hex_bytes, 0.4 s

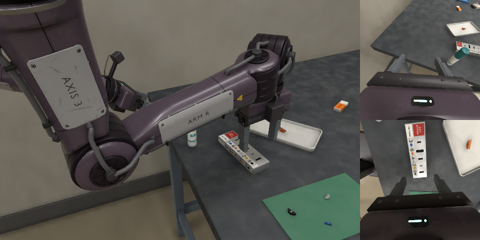R 158 397 498, 0 100 1, 90 -1 44, 74. L -108 385 679, 68 57 47, 57 0 -82, 80. Camera 478, -3 55 83, 100 6 0

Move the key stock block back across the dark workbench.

8077FA62D800800800540800800800800800800461
